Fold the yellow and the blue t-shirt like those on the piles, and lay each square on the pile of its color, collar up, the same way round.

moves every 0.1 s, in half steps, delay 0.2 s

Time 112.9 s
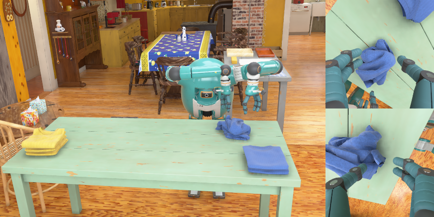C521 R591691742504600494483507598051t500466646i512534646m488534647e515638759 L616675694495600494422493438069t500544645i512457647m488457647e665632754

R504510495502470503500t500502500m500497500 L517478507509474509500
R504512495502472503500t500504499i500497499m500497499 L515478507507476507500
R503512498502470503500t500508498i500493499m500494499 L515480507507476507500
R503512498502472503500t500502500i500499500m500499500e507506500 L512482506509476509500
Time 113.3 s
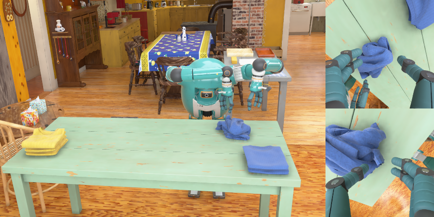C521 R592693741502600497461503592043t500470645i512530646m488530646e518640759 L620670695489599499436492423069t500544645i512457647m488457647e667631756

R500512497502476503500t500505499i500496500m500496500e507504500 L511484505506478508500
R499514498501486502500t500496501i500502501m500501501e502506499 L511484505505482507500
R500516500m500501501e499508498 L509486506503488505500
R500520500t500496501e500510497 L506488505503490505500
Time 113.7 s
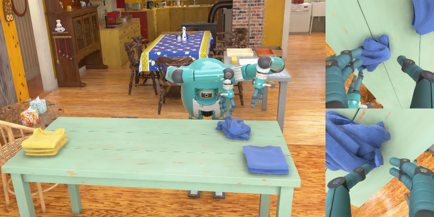C521 R592696741500600500442500582035t500475644i512527646m488527646e520642759 L622666697483599502452493413069t500544645i512457647m488457647e669630757

R500522500e500512497 L508490504503490505500
R500522500e498512497 L507490503503490505500
R500524500e499510498 L507492503502492503500
R500522500e503510498 L505492504502492503500
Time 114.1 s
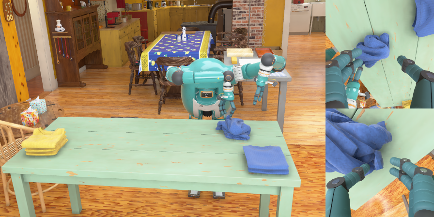C521 R592700741500600500441500581039t500472645i512528647m488527647e520644758 L624663698479598503460494409069t500544645i512457647m488457647e671629758

R500520500 L502494503502492503500
R500516500 L501496502502494503500
R500512500 L501496502501496502500
R500510500 L501500502501498502500
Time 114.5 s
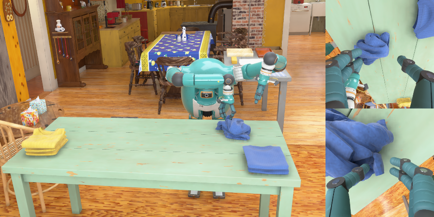C521 R592705741500600500441500581039t500471645i512528647m488527647e519647758 L625661699476597503466495406069t500544645i512457647m488457647e672630759

R500508500 L501500502501498502500
hold
hold
R500500500
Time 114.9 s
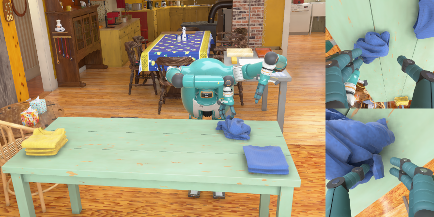C521 R592707741500600500441500581039t500471645i512528647m488527647e519648757 L625661699474597504469495405069t500544645i512457647m488457647e672630760

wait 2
Rt500502500i500497500m500498500
Rt500505499i500496499m500496499
Rt500502500i500498500m500498500
Rt500506499i500495499m500495499
Rt500502500i500497500m500497500
Rt500503499m500497499
Rt500511497i500492498m500491498
Rt500502500i500499500m500498500
Rt500506499i500495499m500495499
Rt500497502i500501501m500502501
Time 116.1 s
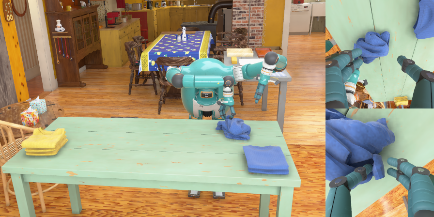C521 R592707741500600500441500581025t500479644i512521646m488521646e519648757 L625661699474597504469495405069t500544645i512457647m488457647e672630760

Rt500505499i500495499m500496499
Rt500496502i500502501m500502501
Rt500503500i500497500m500497500
Rt500499501i500499501m500500501
Rt500505499i500497500m500497500
Rt500512495i500491497m500491497
Rt500501500i500499500m500499500
Rt500506498i500494498m500494498
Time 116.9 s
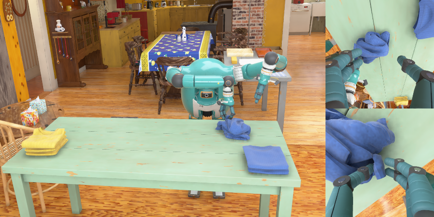C521 R592707741500600500441500581016t500483644i512516646m488517646e519648757 L625661699474597504469495405069t500544645i512457647m488457647e672630760

Rt500511496i500490497m500490497
Rt500516493i500487495m500487495
Rt500514494i500488496m500489496
Rt500512494i500489496m500490496
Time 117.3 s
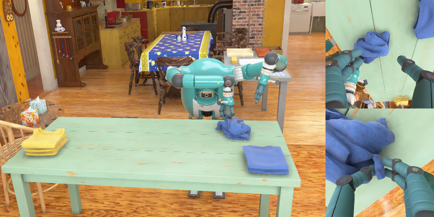C521 R592707741500600500441500581001t500492642i512510644m488510644e519648757 L625661699474597504469495405069t500544645i512457647m488457647e672630760

Rm500489496
Rt500513493i500488495
Rm500488495
Ri500488495
Rt500514493
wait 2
R500494500i500487494 L502500499
R500488500t500514492m500487494 L503498498
R500480500497502500500 L504498499
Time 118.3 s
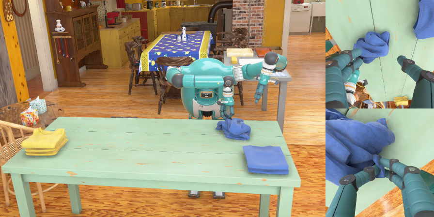C521 R592707741500600500441500581000t500495642i512507645m488507644e519648757 L625661699474597504469495405069t500544645i512457647m488457647e672630760

R500474500496504501500 L506498498501498502500
R500468500496506501500 L509498499
R498462501496506501500 L509498499500500503500
R496456501496506501500 L509498499501500504500
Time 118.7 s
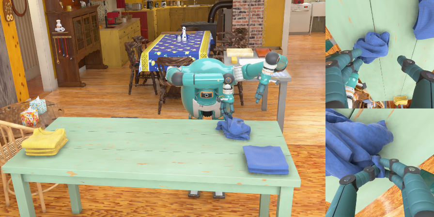C521 R592702741500600498442502582000t500495642i512507645m488507644e519646758 L627661699473596504470496405069t500544645i512457647m488457647e672630760

R497450500496506501500 L509496499
R496442498496508501500e501462509 L509496499502498503500
R492438499494508502500e496454512 L509496499501498504500
R492436499493508500500 L509496499501498504500
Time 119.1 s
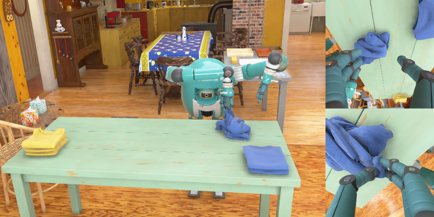C521 R592692741499600494447505584000t500495642i512507645m488507644e519641759 L628660698471596504470495405069t500544645i512457647m488457647e673630760

R493434500493510500500 L506496498501498504500
R492434499493510500500 L503496498501498504500
R489434498493508500500 L502494499501498504500
R488434496488510501500 L503494500502498506500
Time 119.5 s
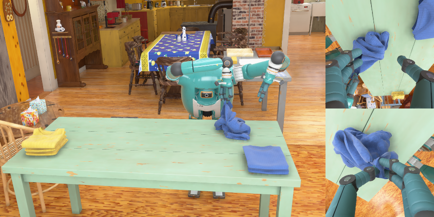C521 R590677740499599489453509588000t500495642i512507645m488507644e518631761 L630659698468595505472495404069t500544645i512457647m488457647e674630760

R486434498484512499500e489454520 L501494502503498508500
R480434497482512498500 L498496504503498508500
R475432496482510498500 L496496505503498508500
R473432492482510498500 L496494505503498510500
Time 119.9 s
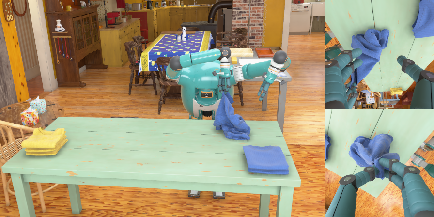C521 R587663739498598479460519590000t500495642i512507645m488506644e517623765 L630658698463593506473495404069t500544645i512457647m488457647e674630761

R470434492482512498500 L495492506503498510500
R467434491482512498500 L493494507503498508500
R464432491480512499500e475462527 L491494509503498508500
R461434491480512499500e475464527 L491494509501498509500
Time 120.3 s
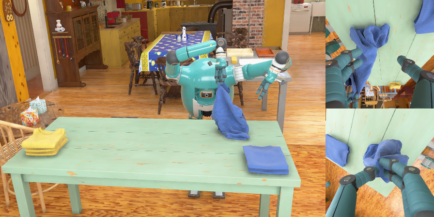C521 R580648737497594466468532589000t500495642i512507645m488506644e512615769 L629656699456590507475495403069t500544645i512457647m488457647e676631762

R461434491482512498500e474470526 L493494510503498510500
R461434491482510498500e476474525 L493494510504498509500
R460434489482510498500e478474525 L490494510503498508500
R461434491482512498500 L487494509501498509500
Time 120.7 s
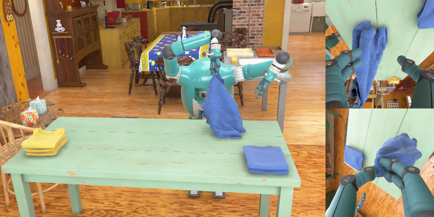C521 R572633734495588452477545586000t500495642i512507645m488506644e507607775 L627655702450586508477495403069t500544645i512457647m488457647e678632763

R463434492482512498500 L487496509503498510500
R465434493482510498500 L489498508504498509500
R464434491480508497500 L489496508503498508500
R464436491480508497500 L484496509503498508500e507496510
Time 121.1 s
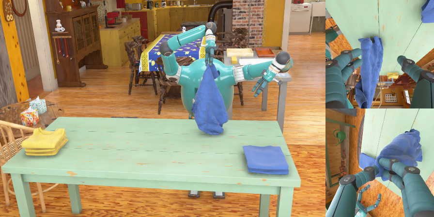C521 R563618732492580441484557580000t500495642i512507644m488506644e502602780 L624654704444583509479496402069t500544645i512457647m488457647e680633764

R463436492480506497500 L480496509504498509500
R465436493480506497500 L480496509503498510500
R465436493480506497500e481482525 L478498511501498509500
R464436494480504497500e482482527 L474498508503498508500
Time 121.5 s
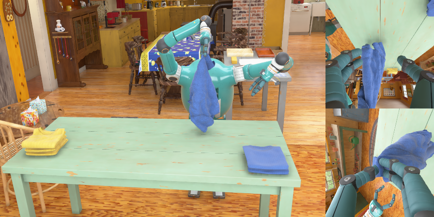C521 R555603729491571430490569572000t500495642i512507644m488506644e498598785 L620653706439579510481497402069t500544645i512457647m488457647e681633765

R462436495482506495500 L471498511504498509500
R463436492482506495500 L466498511504498509500
R463436492480506497500 L468498510503498508500
R464438494480506497500 L466498511503498508500
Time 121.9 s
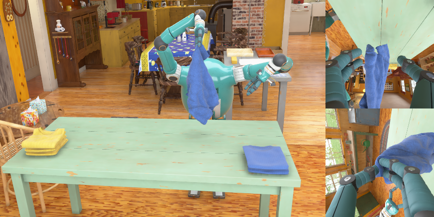C521 R547589728490561422496578562000t500495642i512507644m488506644e494595790 L614652708434574510482498402069t500544645i512457647m488457647e682634766

R464440494480504497500 L465498513501498509500
R465444493482504495500 L466498511501500509500
R468450493485504496500 L470498509503500508500
R474456494486504498500 L473500507502498506500
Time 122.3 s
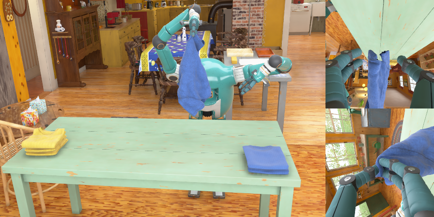C521 R539575726488550414500587550000t500495642i512507644m488506644e491593793 L606651711429570511484498401069t500544645i512457647m488457647e683634766

R478462496487504499500 L476500507502498506500
R480468497489504498500 L479500508
R483474497492504499500 L482500505502500503500
R486480498494502499500 L485500503
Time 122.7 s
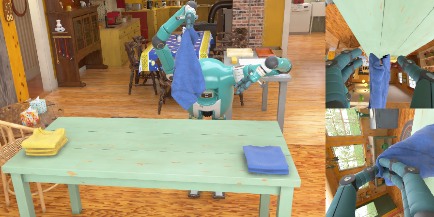C521 R533565724487541410504591541000t500495642i512507644m488506644e491593794 L600651712426566511485499401069t500544645i512457647m488457647e682635766

R492486499494500499500 L491500501500500503500
R494492499
L500500500
hold
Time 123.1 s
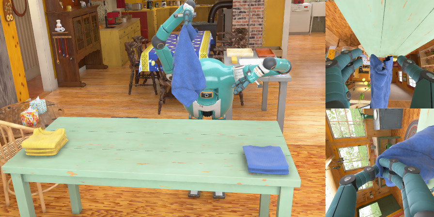C521 R531561724486537408505593537000t500495642i512507644m488506644e490593794 L598651713425565512484499401069t500544645i512457647m488457647e682635765

L500500500
hold
hold
hold
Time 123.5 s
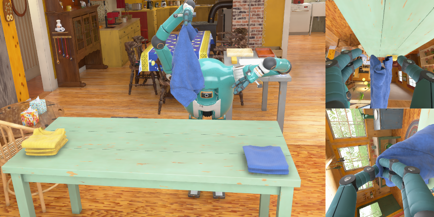C521 R531561724486537408505593537000t500495642i512507644m488506644e490593794 L598651713424565511485499401069t500544645i512457647m488457647e682635765

hold
hold
hold
hold
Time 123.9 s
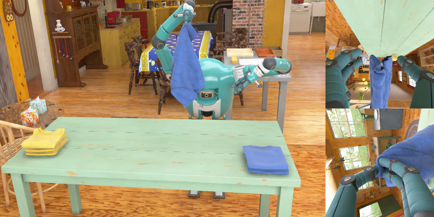C521 R531561724486537408505593537000t500495642i512507644m488506644e490593794 L598651713424565511485499401069t500544645i512457647m488457647e682635765

hold
hold
hold
hold
hold
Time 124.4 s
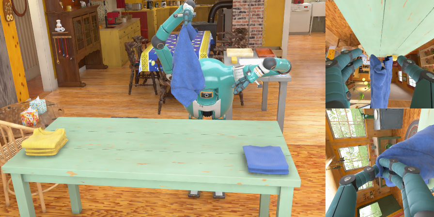C521 R531561724486537408505593537000t500495642i512507644m488506644e490593794 L598651713424565511485499401069t500544645i512457647m488457647e682635765

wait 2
L498500501i500499500m500499500
L491502501501500502500t500501500
L480504502502500506500t500503500i500497500m500497500
L465506503503500508500
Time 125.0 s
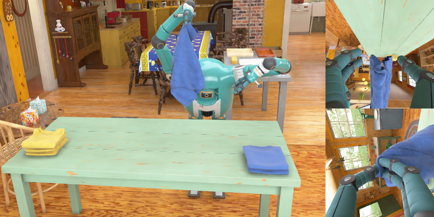C521 R531561724486537408505593537000t500495642i512507644m488506644e490593794 L597651713424564511485499401070t500544645i512457647m488457647e682635765

L452508502503500510500t500504500i500496500m500496500
L448508503501500512500e490504490
L449508504501498512500t500503500i500497500m500497500e490504490
L451508503503498510500e486504488
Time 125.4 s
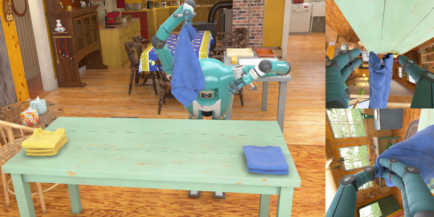C521 R531561724486537408505593537000t500495642i512507644m488506644e490593794 L588653713420559513484500401076t500547645i512454647m488454647e680637763

L450510501504500512500t500503500i500496500m500496500
L450508501502500513500i500497500m500497500
L449508504501500512500t500503500i500497500m500497500
L449508504501500512500t500503500i500497500m500497500
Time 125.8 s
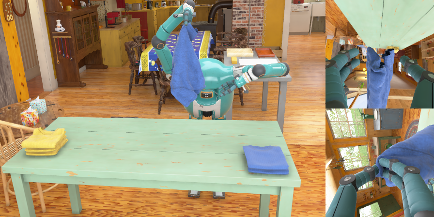C521 R531561724486537408505593537000t500495642i512507644m488506644e490593794 L577654714415551513485501401082t500550645i512451647m488451647e677638760

L451508503503500510500t500503500
L462508502501500509500
L474504501500500507500
L487502499
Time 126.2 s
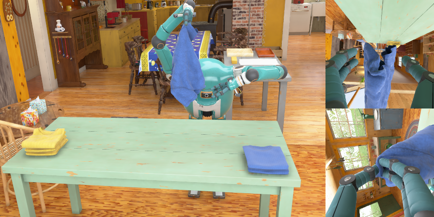C521 R531561724486537408505593537000t500495642i512507644m488506644e490593794 L566656715411544514485501401088t500553645i512448647m488448647e673641756

hold
hold
hold
L499504496501500502500t500499500
L495508489501502504500t500497500
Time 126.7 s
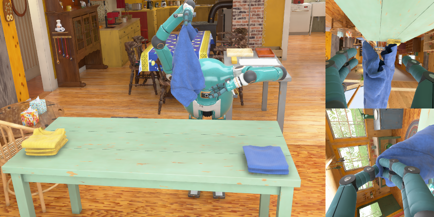C521 R531561724486537408505593537000t500495642i512507644m488506644e490593794 L564656714410542514485500401089t500554645i512448647m488448647e672642755

L490514483503504508500t500494500i500503500m500503500
L487518478503506510500t500496500
L483520476503506510500t500497500m500503500
L480520475504506512500t500490500i500508500m500508500
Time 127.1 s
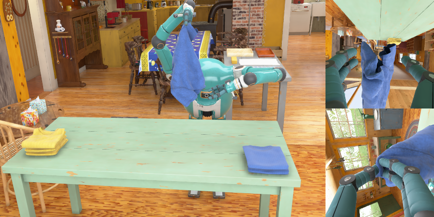C521 R531561724486537408505593537000t500495642i512507644m488506644e490593794 L563658712409539516483501401086t500551645i512448647m488448647e670645753

L477520477502508513500t500498500i500504500m500504500
L475518481502508513500i500505500m500505500
L472518485504506512500t500501500
L472514488504506512500i500505500m500505500
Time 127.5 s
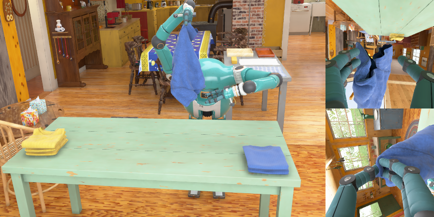C521 R531561724486537408505593537000t500495642i512507644m488506644e490593794 L557662706407529522477501403073t500544645i512454647m488454647e662654747

L471510491502508513500t500497500
L469510495502508513500t500495500i500505500m500505500
L469506498503506510500
L470504502504504509500t500495500i500504500m500504500
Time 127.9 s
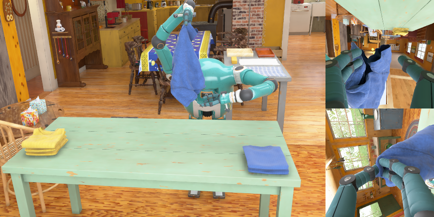C521 R531561724486537408505593537000t500495642i512507644m488506644e490593794 L552665704406521528472501404070t500545645i512458647m488458647e655659744

L465502505502502506500t500488499i500510499m500510499
L463500507t500498500i500502500m500502500
L463498509t500501500i500499500m500499500
L464500511
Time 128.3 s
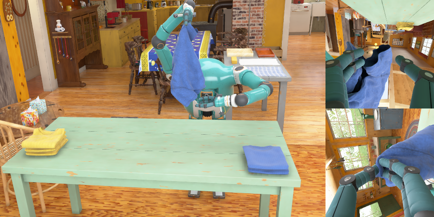C521 R531561724486537408505593537000t500495642i512507644m488506644e490593794 L545666704406514531468501405058t500538645i512463647m488463647e648663742

L473500510
L483500507e492492499
L491500504
hold
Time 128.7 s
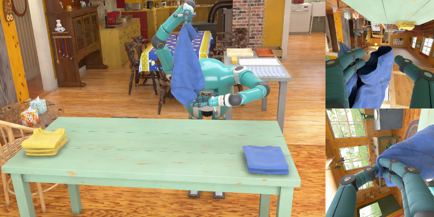C521 R531561724486537408505593537000t500495642i512507644m488506644e490593794 L537666706406514531468500405059t500539645i512463647m488463647e644663742

hold
hold
hold
hold
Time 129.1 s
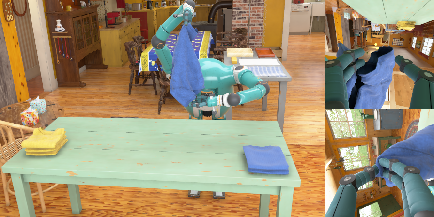C521 R531561723486537408505593537000t500495642i512507644m488506644e490593794 L536666707406514531468500405059t500539645i512462647m488462647e644662741

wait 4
L494500502
L488500504
L482500505
L476500507i500499500m500499500
L474500508
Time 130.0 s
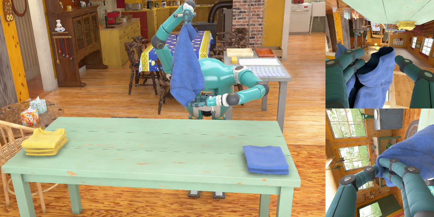C521 R531561724486537408505593537000t500495642i512507644m488506644e490593794 L534666707406514531468500405059t500539645i512462647m488462647e643662741

L474500508500502500500
L474500508
L474500508t500501500m500499500
L474500508
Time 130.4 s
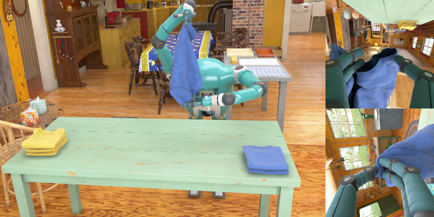C521 R531561724486537408505593537000t500495642i512507644m488506644e490593794 L529666709406514532468500405060t500539645i512462647m488462647e639662741

L476498507
L479500508
L486500505
L494500502
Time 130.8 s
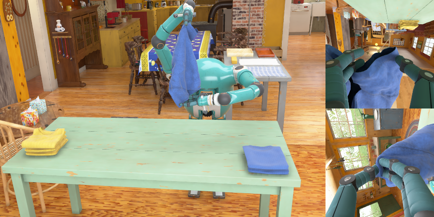C521 R531561724486537408505593537000t500495642i512507644m488506644e490593794 L523665711406514532467500405061t500540645i512462647m488461647e635662740

hold
hold
hold
hold
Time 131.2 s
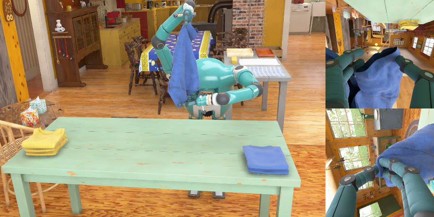C521 R531561724486537408505593537000t500495642i512507644m488506644e490593794 L522666711406514532468500405061t500540645i512462647m488461647e634662740

hold
hold
hold
hold
hold
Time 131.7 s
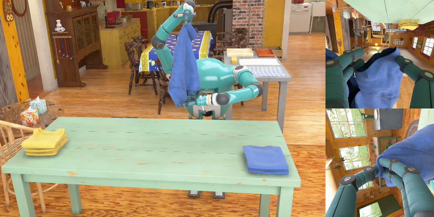C521 R531561724486537408505593537000t500495642i512507644m488506644e490593794 L522666711406514532468500405061t500540645i512462647m488461647e634662740

Lt500496500i500503500m500503500
Lt500489499i500508499m500509499
Lt500482497i500514498m500514498
Lt500483497i500514498m500514498
Li500511499m500510499
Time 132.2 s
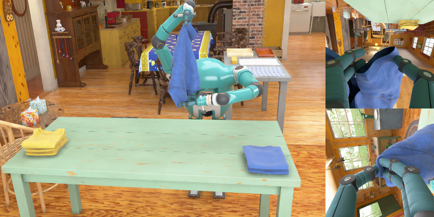C521 R531561724486537408505593537000t500495642i512507644m488506644e490593794 L522666711406514532468500405050t500533645i512466646m488466646e634662740

Lt500495500m500506500
Lt500500501i500502500m500502500
Lt500505502i500497501m500497501
Lt500510502i500492501m500493501
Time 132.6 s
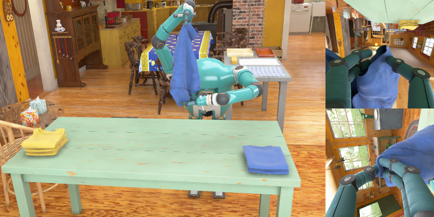C521 R531561724486537408505593537000t500495642i512507644m488506644e490593794 L522666711406514532468500405024t500520643i512479645m488478645e634662740

Lt500511502i500491502m500492502
Lm500494501
hold
Li500499500
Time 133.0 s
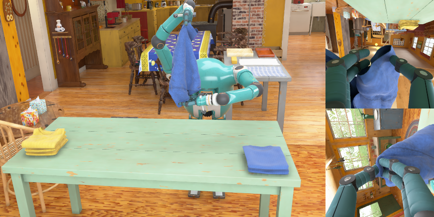C521 R531561724486537408505593537000t500495642i512507644m488506644e490593794 L522666711406514532468500405041t500529645i512471646m488472646e634662740

hold
Lt500496499i500503499m500503499
Lt500488497i500509498m500509498
Lt500481494i500515496m500515496
Lt500481494i500515496m500515496
Lt500485495i500514497m500513497
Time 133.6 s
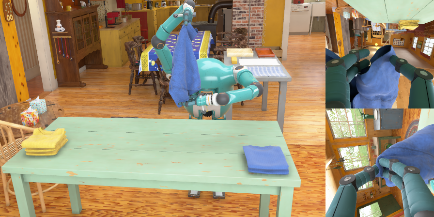C521 R531561724486537408505593537000t500495642i512507644m488506644e490593794 L522666711406514532468500405033t500525644i512474646m488474645e634662740

Lt500494500i500507500m500506500
Lt500499502i500503501
Lt500503504i500499502m500500502
Lt500503503
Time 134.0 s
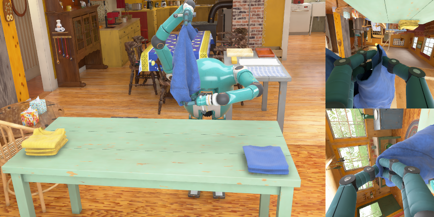C521 R531561724486537408505593537000t500495642i512507644m488506644e490593794 L522666711406514532468500405003t500509639i512489643m488488643e634662740

Lt500504503i500498502m500499502
Lt500499500i500502500m500502500
Lt500499500i500502500m500502500
Lt500492497i500507498m500506498
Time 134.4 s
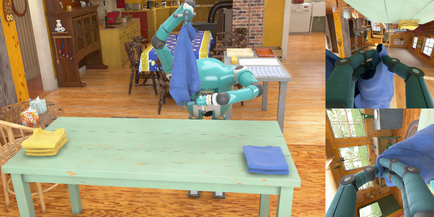C521 R531561724486537408505593537000t500495642i512507644m488506644e490593794 L522666711406514532468500405008t500513643i512487645m488487645e634662740

Lt500487494i500511496m500510496
Lt500485492i500513495m500512495
Lt500487494i500511496m500511496
hold
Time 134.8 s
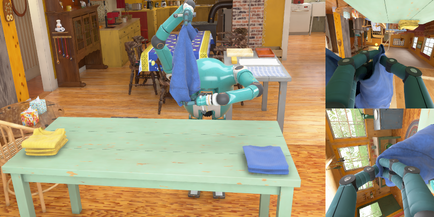C521 R531561724486537408505593537000t500495642i512507644m488506644e490593794 L522666711406514532468500405000t500506641i512493643m488493643e634662740

hold
Lt500487493i500512495m500511495
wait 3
R496500501502500499500 L509500499497498500500
R486500500503500498500 L520500498495496496500
R477502502504498495500 L534498496494496495500
R470504502505496494500 L545496495493494493500
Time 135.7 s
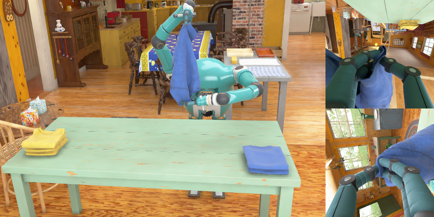C521 R530561724486538408505593537000t500495642i512507644m488506644e490593794 L522666711406514531468500405000t500505641i512494644m488494643e635662740

R461508501509496491500 L559494493490492490500
R456512500510496490500 L570490492489490488500
R453516499510494490500 L575484491488488486500
R451520500509494491500 L573482492488488486500
